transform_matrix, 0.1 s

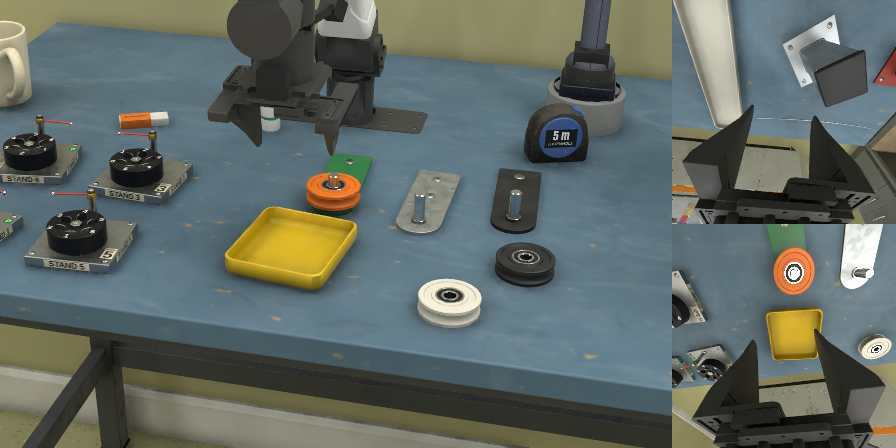R 374 -292 107, -2 -1 -100, 0 100 -1, 75. L 396 295 115, 6 0 -100, 6 100 1, 75. Camera 1391 -26 594, -85 -19 -49, -22 97 2
right matrix: -1.000 -0.005 -0.024 0.374 -0.004 1.000 -0.011 -0.292 0.024 -0.011 -1.000 0.107; gripper: 0.075
left matrix: -0.996 0.058 0.064 0.396 0.058 0.998 0.002 0.295 -0.064 0.006 -0.998 0.115; gripper: 0.075

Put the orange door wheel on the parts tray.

right matrix: -1.000 -0.019 -0.024 0.332 -0.019 1.000 -0.012 -0.280 0.024 -0.012 -1.000 0.104
